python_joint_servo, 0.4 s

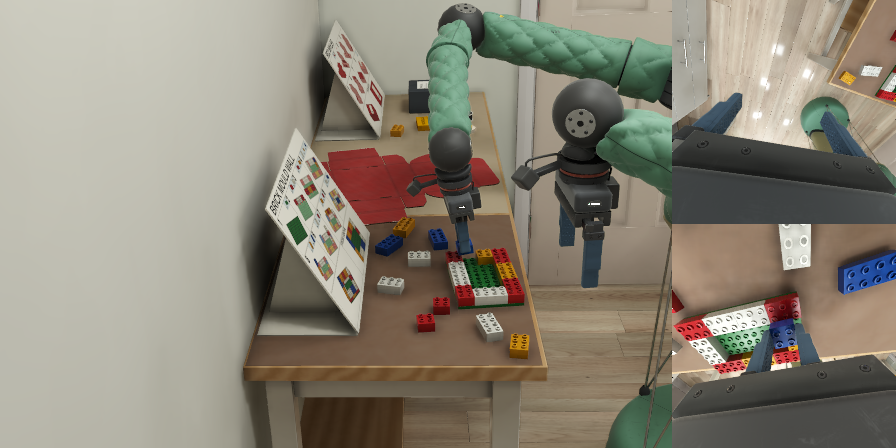R joints 105 23 -107 110 -74 76 81, 640 62 62, -13 0 -99, 1 -100 0, 30. L joints 120 86 -92 111 -78 115 -153, 561 611 312, 0 0 -100, 0 -100 0, 110. Torso joints 486. Camera 871 1673 894, 2 -90 -43, -100 1 -6
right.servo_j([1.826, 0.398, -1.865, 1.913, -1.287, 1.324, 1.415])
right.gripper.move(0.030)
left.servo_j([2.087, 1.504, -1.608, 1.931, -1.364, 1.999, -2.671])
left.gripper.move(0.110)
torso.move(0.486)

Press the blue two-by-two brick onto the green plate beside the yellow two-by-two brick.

right.servo_j([1.823, 0.420, -1.870, 1.941, -1.283, 1.328, 1.419])
right.gripper.move(0.021)
left.servo_j([2.087, 1.504, -1.609, 1.930, -1.365, 1.998, -2.672])
